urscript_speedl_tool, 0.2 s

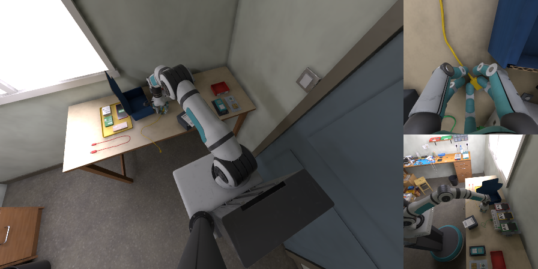R -297 826 634, -3 99 -11, 29 12 95, 26, tips 0 -21 147, 20 -7 147, 14 16 147, -14 16 147, -19 -6 146. Base. Camera 1692, 0 89 46, 100 0 0

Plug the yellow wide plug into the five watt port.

speedl(in_tool([-0.002, 0.002, -0.019, -0.01, -0.01, -0.02]), a=5)
rq_move(235)
set_thumb([0.000, 0.000, 0.000])
set_index([0.000, 0.000, 0.000])
set_middle([-0.005, 0.002, 0.001])
set_ring([0.000, 0.000, 0.000])
set_little([0.000, 0.000, 0.000])
set_base([0.000, 0.000, 0.00])
